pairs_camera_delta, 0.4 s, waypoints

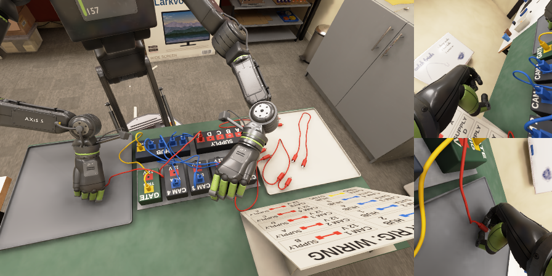R -357 173 616, -42 66 63, 45 75 -49, 7, tips 17 29 106, 18 59 108, 7 44 74, -10 40 66, -22 39 59. L 38 145 483, -17 91 39, 57 -23 79, 13, tips 17 -27 107, 17 -67 108, 6 -43 75, -10 -40 66, -21 -39 60. Base. Camera 625, 5 -56 -82

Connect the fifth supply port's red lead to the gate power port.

R: position x=-2 y=+0 z=+5 rotation rx=+0.5 ry=-0.3 rz=+0.1 grip=-7 thumb thumb_x=+1 thumb_y=+6 thumb_z=-2 index index_x=+1 index_y=-6 index_z=-2 middle middle_x=+0 middle_y=+0 middle_z=-3 ring ring_x=+0 ring_y=+1 ring_z=-2 little little_x=+0 little_y=+0 little_z=-2 | L: position x=+0 y=+0 z=+0 grip=+1 thumb thumb_x=+0 thumb_y=+0 thumb_z=+0 index index_x=-1 index_y=+0 index_z=+0 middle middle_x=+0 middle_y=+0 middle_z=+0 ring ring_x=+0 ring_y=+0 ring_z=+0 little little_x=+0 little_y=+0 little_z=+0 | base forward=+0 left=+0 turn_left=+0.0
